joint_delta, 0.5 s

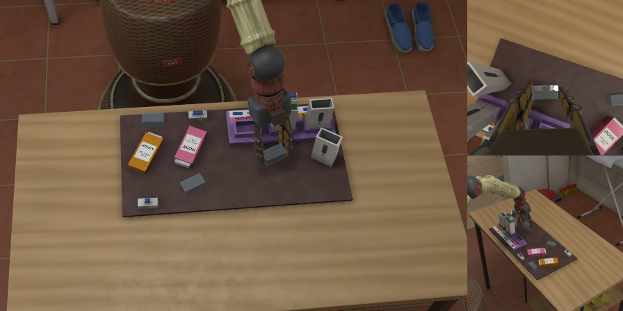R joints -15 12 39 75 1 38 0, 690 178 911, 26 8 -96, 26 -97 -1, 55. Torso joints 134. Camera 1551 -171 2442, -49 14 -86, 21 98 4

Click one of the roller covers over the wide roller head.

R470442442500442623690492
